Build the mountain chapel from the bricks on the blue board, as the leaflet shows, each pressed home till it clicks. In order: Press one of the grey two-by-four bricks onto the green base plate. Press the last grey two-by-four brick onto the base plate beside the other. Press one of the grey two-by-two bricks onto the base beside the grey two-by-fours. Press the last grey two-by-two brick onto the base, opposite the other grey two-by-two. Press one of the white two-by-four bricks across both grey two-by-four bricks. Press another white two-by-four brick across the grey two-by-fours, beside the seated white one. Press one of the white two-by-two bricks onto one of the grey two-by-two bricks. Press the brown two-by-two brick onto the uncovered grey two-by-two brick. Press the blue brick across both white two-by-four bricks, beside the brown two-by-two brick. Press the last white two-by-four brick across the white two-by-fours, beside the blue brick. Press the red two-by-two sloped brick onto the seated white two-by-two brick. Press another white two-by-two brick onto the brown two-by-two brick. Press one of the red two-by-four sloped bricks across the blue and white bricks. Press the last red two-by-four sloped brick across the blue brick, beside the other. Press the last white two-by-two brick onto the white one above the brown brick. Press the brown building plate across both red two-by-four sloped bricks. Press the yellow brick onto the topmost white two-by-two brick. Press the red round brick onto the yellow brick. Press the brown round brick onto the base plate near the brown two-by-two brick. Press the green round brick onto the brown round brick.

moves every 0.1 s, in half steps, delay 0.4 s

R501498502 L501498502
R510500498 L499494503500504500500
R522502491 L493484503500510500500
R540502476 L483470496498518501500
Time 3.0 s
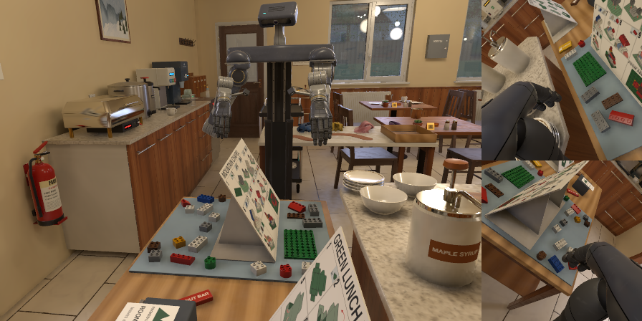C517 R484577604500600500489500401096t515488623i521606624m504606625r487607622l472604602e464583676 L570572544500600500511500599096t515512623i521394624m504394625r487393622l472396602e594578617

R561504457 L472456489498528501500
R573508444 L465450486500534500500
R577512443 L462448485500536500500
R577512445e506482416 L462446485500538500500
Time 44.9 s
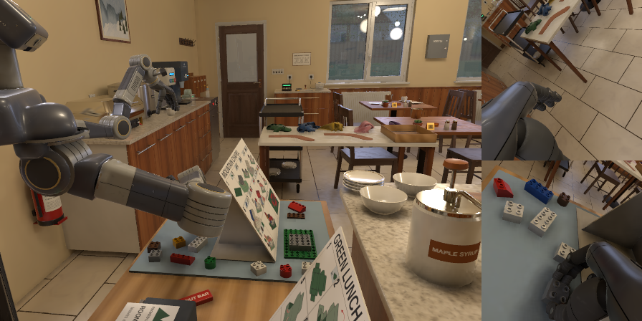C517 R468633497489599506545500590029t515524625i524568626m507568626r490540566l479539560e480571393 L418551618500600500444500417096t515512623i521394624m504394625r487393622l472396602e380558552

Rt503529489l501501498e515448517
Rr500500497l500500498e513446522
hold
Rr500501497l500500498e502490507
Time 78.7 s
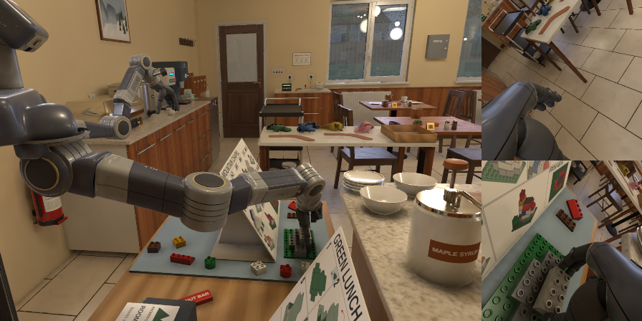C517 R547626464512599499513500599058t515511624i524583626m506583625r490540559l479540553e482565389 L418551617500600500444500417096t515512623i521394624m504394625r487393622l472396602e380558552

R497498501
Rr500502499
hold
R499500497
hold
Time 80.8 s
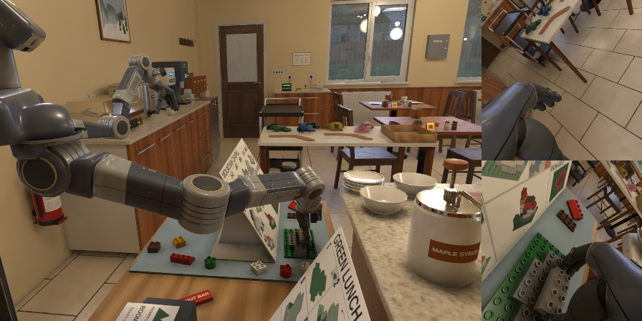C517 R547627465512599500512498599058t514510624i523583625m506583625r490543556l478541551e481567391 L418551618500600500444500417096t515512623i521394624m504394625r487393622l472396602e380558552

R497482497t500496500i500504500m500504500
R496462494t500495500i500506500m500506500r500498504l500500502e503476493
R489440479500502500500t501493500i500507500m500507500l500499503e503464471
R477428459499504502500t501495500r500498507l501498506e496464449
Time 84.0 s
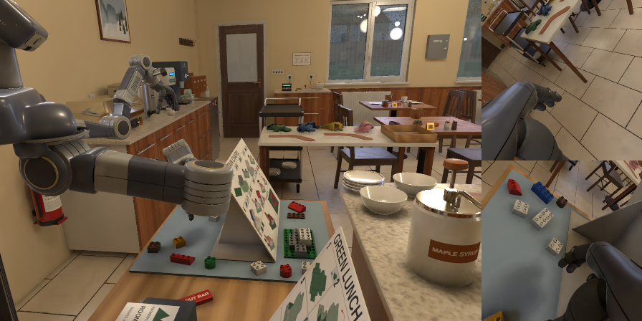C517 R464614490500600494540505592078t515500625i524593625m506593625r490540566l478539559e483558395 L418551618500600500444500417096t515512623i521394624m504394625r487393622l472396602e380558552

R498520598506506500500
R501526591505506498500
R503534570505504498500
R503540548504504500500
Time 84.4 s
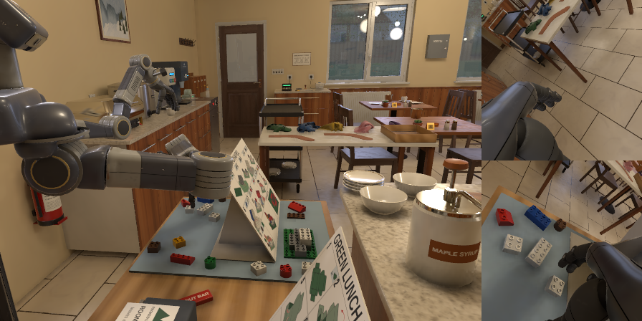C517 R463615511500600497543503590078t515500625i524593625m506593625r490540566l478539559e482560412 L418551618500600500444500417096t515512623i521394624m504394625r487393622l472396602e380558552

R503536525
R502524507
R503510499e499500504
R500502496
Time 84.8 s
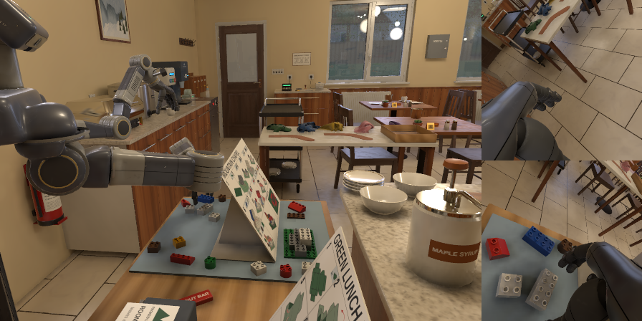C517 R463622529500600499547501588078t515500625i524593625m506593625r490540566l478539559e477563430 L418551618500600500444500417096t515512623i521394624m504394625r487393622l472396602e380558552

hold
hold
hold
hold
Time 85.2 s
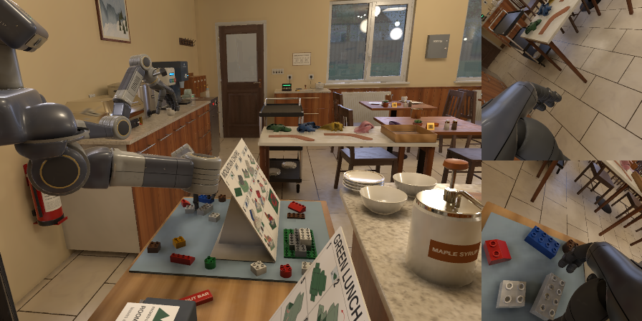C517 R463627532500600500548500588078t515500625i524593625m506593625r490540566l478539559e474566433 L418551618500600500444500417096t515512623i521394624m504394625r487393622l472396602e380558552

R501498496
hold
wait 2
R501512498500502500500
R503524499t500503500i500497500m500497500
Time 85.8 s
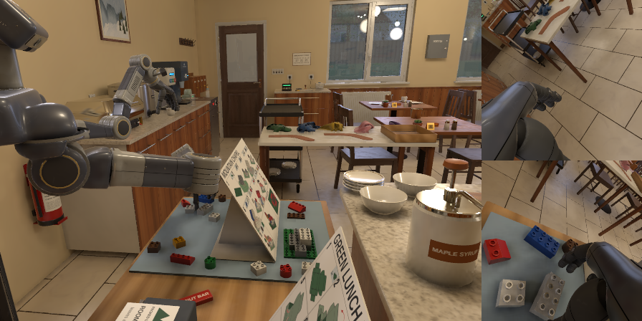C517 R463627531500600500548500588078t515500625i524593625m506593625r490540566l478539559e475566433 L418551618500600500444500417096t515512623i521394624m504394625r487393622l472396602e380558552

R503526499t500507500i500496500m500496500r500500499
R501520496t500502500i500497500m500497500r499500500
R500512496t500508500i500490500m500490500r499500500
R499506497502502501500t500511500i500488500m500488500r500500501
Ri500489500m500488500r501500500
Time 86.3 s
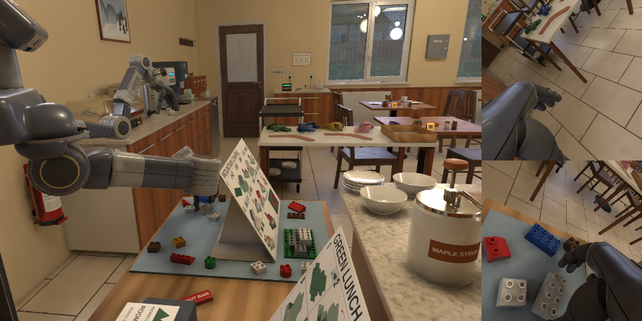C517 R464630532500600500548500588077t515501625i524592625m506593625r490540566l478539559e474567433 L418551618500600500444500417096t515512623i521394624m504394625r487393622l472396602e380558552

Rt500503500i500498500m500499500
Rt502517499i499493500m500494499r500500498l501500498
Rt503530496i499487499m500488497r500500497
R499496497t503534494i499485498m500485496l501500497
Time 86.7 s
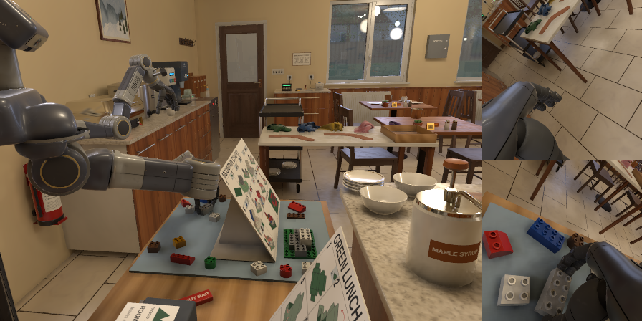C517 R464633532500600500549500587060t515508625i524583626m506583625r490540566l478539559e474569433 L418551618500600500444500417096t515512623i521394624m504394625r487393622l472396602e380558552

R499482497t503535493i499482497m500483496r500500497
R501460496r500500497l500500498
R503432493500498500500r500500497l500500498e512462496
R503408486502496501500m499483496r500500497l500500498e518452486
R507398477506494502500e522456470
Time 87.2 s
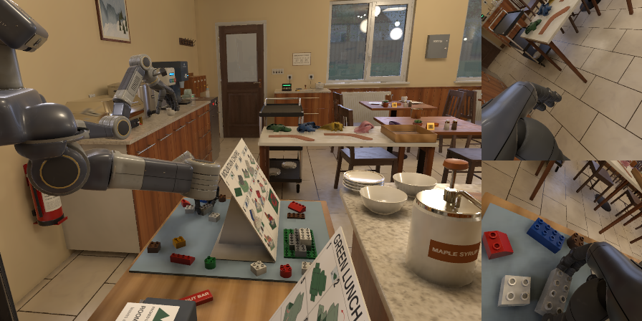C517 R464632532500600500549500587058t515510625i524582626m506583625r490540563l479539557e474569433 L418551618500600500444500417096t515512623i521394624m504394625r487393622l472396602e380558552

R512398468507492503500r500501497l500501498e523462457
R517400462507492503500e522464449
R521404457507494503500e520462450
R524408454508494501500r499501498l500501498e518468443
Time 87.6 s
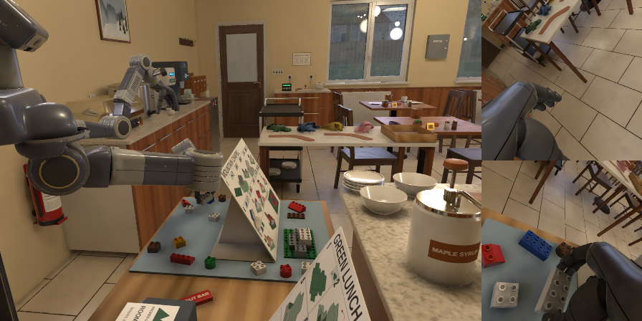C517 R464619531500600501548499588057t515510625i524582625m507583625r490540560l479540554e476562431 L418551618500600500444500417096t515512623i521394624m504394625r487393622l472396602e380558552

R526410450508492501500e514470441
R529410447507492503500
R534412447507494503500r500502499
R540418447506494500500
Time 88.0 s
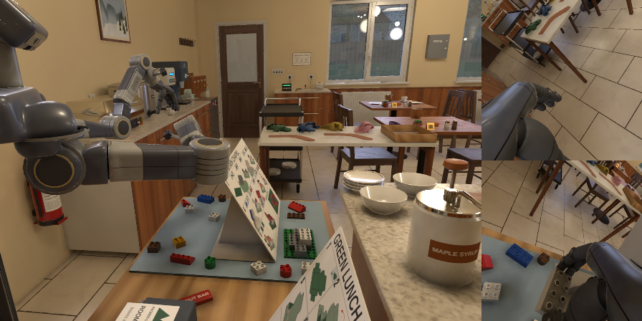C517 R468597523498600507543494590057t515510625i524582625m506583625r491541558l479540553e481553420 L418551618500600500444500417096t515512623i521394624m504394625r487393622l472396602e380558552

R546422447504494500500e501480447
R557428447504494501500
R567436449502492501500
R576458448500492500500
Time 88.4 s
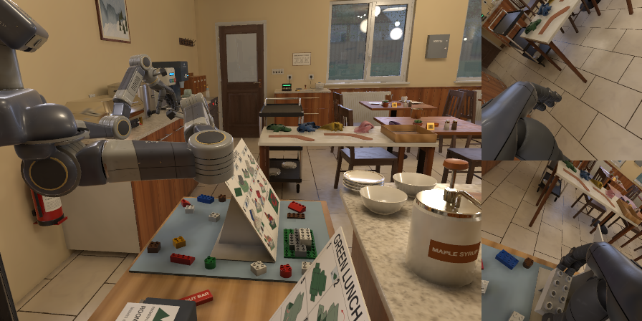C517 R475577512496599513538489592057t515510625i524582625m506583625r490542556l478541551e484548406 L418551618500600500444500417096t515512623i521394624m504394625r487393622l472396602e380558553

R583482446501494498500e497508469
R582514448501494498500e499524470
R576538448498494499500e497536475
R566562451494494498500e496540481
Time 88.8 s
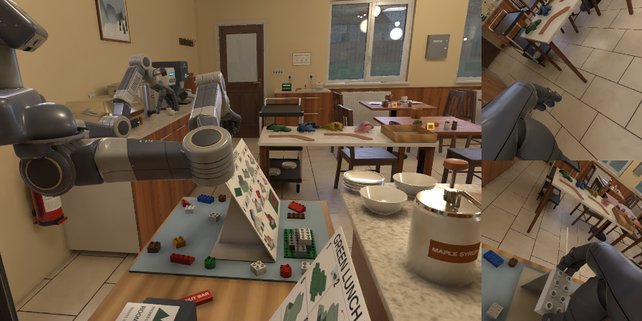C517 R487562501496599516533486593057t515510625i524582625m506583625r490543556l478541551e484545396 L418551617500600500444500417096t515512623i521394624m504394625r487393622l472396602e380558552

R559576454495494496500e495544481
R553578458495494496500e494538483
R550578459493494497500
R547582460491494496500
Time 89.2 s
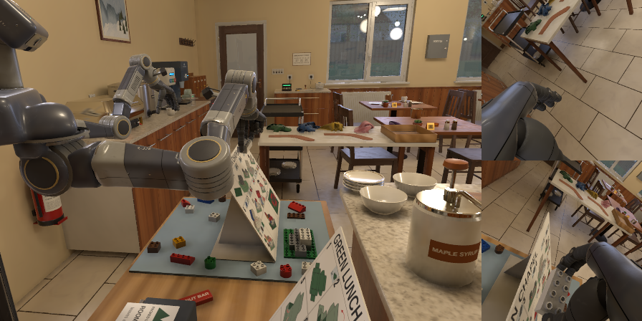C517 R507565489495599515528487595057t515510625i524582625m506583625r490543556l478541551e483552387 L418551617500600500444500417096t515512623i521394624m504394625r487393622l472396602e380558552

R547584460491492496500
R549582461491492496500
R547582462493494497500e496528509
R543582465493494497500e498522512
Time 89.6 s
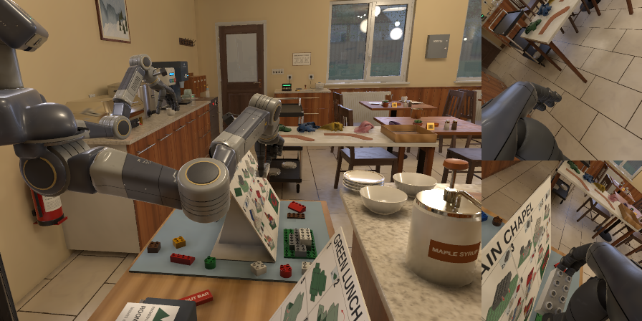C517 R518581481497599511524490597057t515510625i524582625m506583625r490543556l478541551e482558384 L418551617500600500444500417096t515512623i521394624m504394625r487393622l472396602e380558552

R543580467493494497500e496520516
R534572473494494498500
R525558480
R513540488499498497500
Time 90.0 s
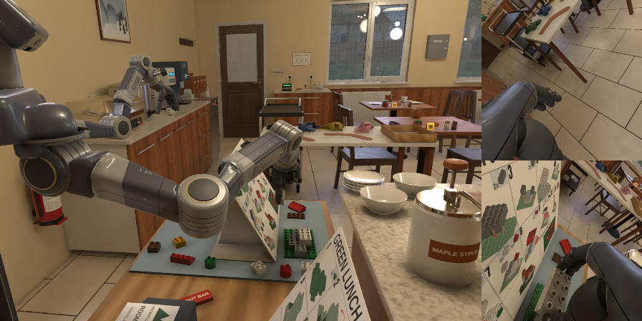C517 R529600472498600504518496598057t515510625i524582625m506583625r490543556l478541551e480566385 L418551617500600500444500417096t515512623i521394624m504394625r487393622l472396602e380558552

R505524493
R499510497
hold
hold
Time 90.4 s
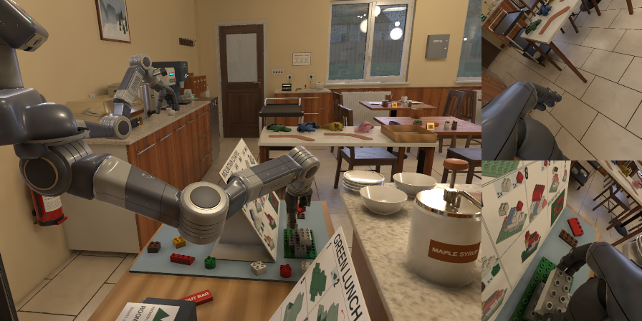C517 R537616466499600500514500599057t515510625i524582625m506583625r490543556l478541551e480571388 L418551617500600500444500417096t515512623i521394624m504394625r487393622l472396602e380558552

hold
hold
R497498501
hold
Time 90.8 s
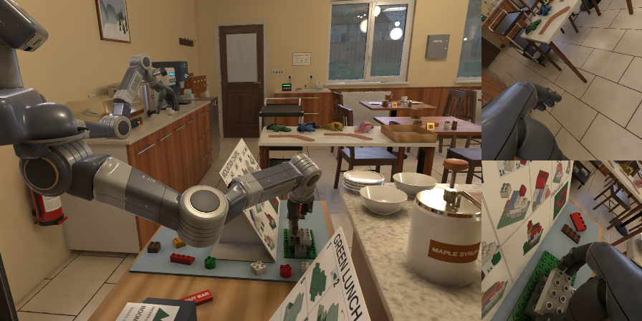C517 R538619465500600500513500599057t515510625i524582625m506583625r490543556l478541551e479572389 L418551617500600500444500417096t515512623i521394624m504394625r487393622l472396602e380558552

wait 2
R498502499500498500500
R499508502
R499516502
R500520500
R501518498
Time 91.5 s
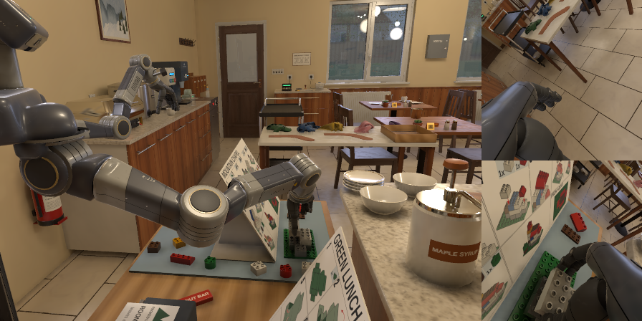C517 R538619466500600500514500599057t515510625i524582625m506583625r490543556l478541551e479572389 L418551617500600500444500417096t515512623i521394624m504394625r487393622l472396602e380558552

R499514497
R497510497
R499508497
R498504499
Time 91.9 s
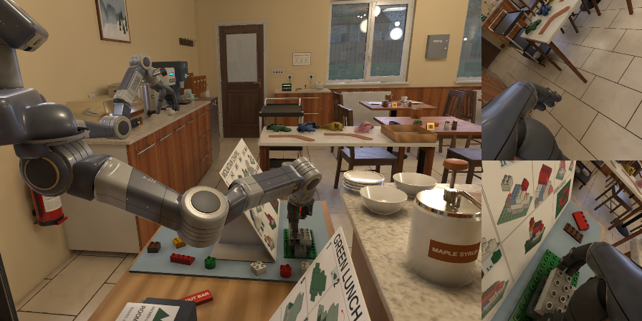C517 R538623466500600500513500599057t515510625i524582625m506583625r490543556l478541551e479574390 L418551617500600500444500417096t515512623i521394624m504394625r487393622l472396602e380558552

R498504499
R498512499
R496522499
R496532499
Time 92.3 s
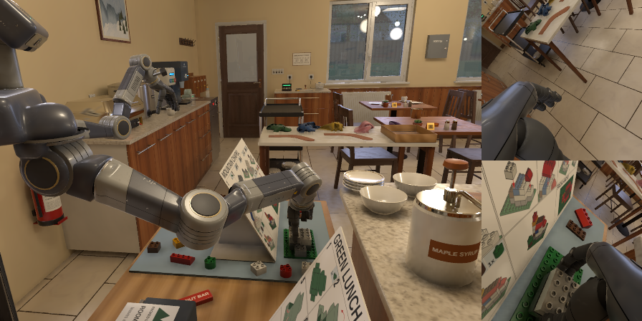C517 R539626466500600500513500599057t515510625i524582625m506583625r490543556l478541551e479575391 L418551617500600500444500417096t515512623i521394624m504394625r487393622l472396602e380558552

R499538497
R499534497499500502500
hold
hold
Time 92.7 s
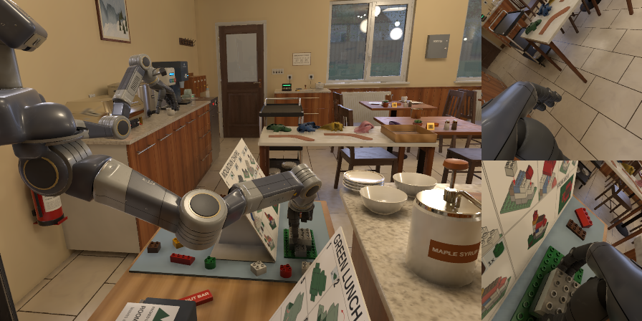C517 R539626466501600500513500599057t515509625i524582625m506582625r490543556l478541551e478575391 L418551617500600500444500417096t515512623i521394624m504394625r487393622l472396602e380558552

R498532495
R498530495
R498518495e500500496
R498506495t502527496i499488499m500489498
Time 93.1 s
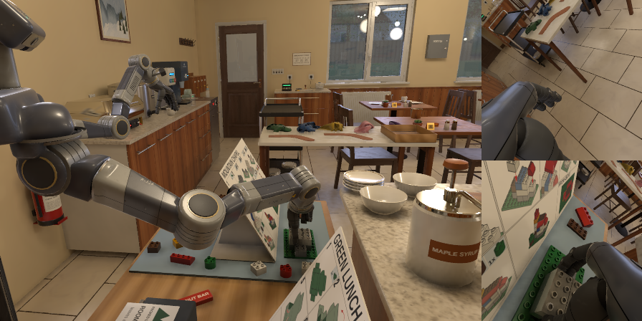C517 R539627466501600500513500599057t515508624i524580625m506581624r490543556l478541551e478576392 L417551617500600500444500417096t515512623i521394624m504394625r487393622l472396602e380558552

R498502495t500509500i500496500m500496500
R497500497t500499500i500501500m500501500
R497500497t500498500i500502500m500502500
R497498497t500497500i500503500m500503500
R497482497t500496500i500504500m500503500
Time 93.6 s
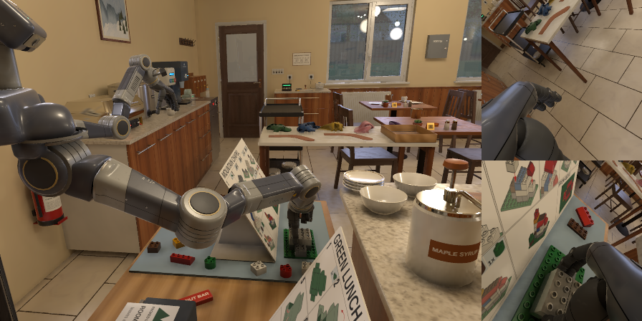C517 R539627466500600500513500599058t515508624i524581625m506581624r490543556l478541551e479575391 L418551618500600500444500417096t515512623i521394624m504394625r487393622l472396602e380558552

R494460498t500505500i500499500m500501501r500497510l501498509
R481432499503502497500t500504500i499499500
R463412501506504496500t500514500i499492500m500494500r500498507l500499506
R448408501507506494500t500503500i500496500m500497500r500500503l500500502e494480448
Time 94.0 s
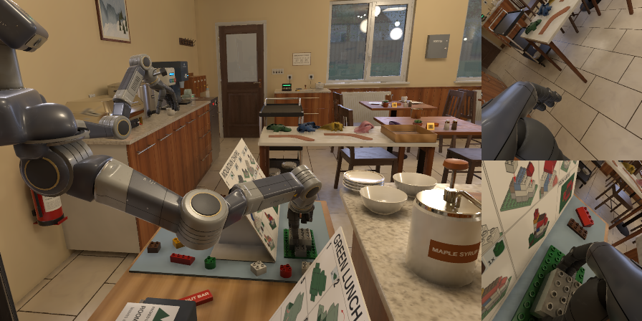C517 R539627466500600500513500599063t515505624i524583625m506584624r490543556l478541551e479575391 L418551617500600500444500417096t515512623i521394624m504394625r487393622l472396602e380558552

R439410502510506491500t500504500i500495500m500495500e491480445
R435412503513506490500t500501500i500499500m500499500
R431414506513506490500t501515498i499493500m500493499r500500499l500500499
R431416507511506489500t500502500i500499500m500497500r500500501l500500501
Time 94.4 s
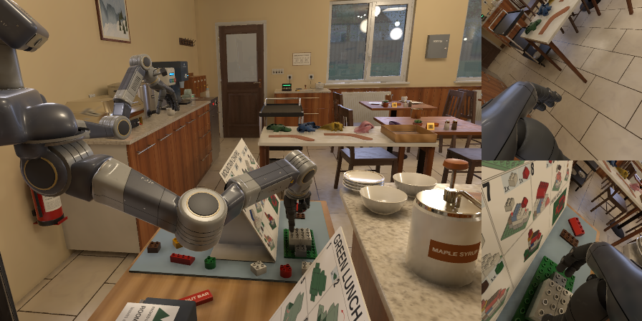C517 R533611466503600503515497599054t515512625i523580625m506582625r490540565l479539559e478571381 L418551617500600500444500417096t515512623i521394624m504394625r487393622l472396602e380558552

R431416507510506491500t500507499i500496500m500495500r500500499l501500500e496472473
R432416510511506494500t499495501i501502501m500501501r500500501l500500501e499468480
R432416514511504494500i500502500e502466488
R431418518508504495500i500502500
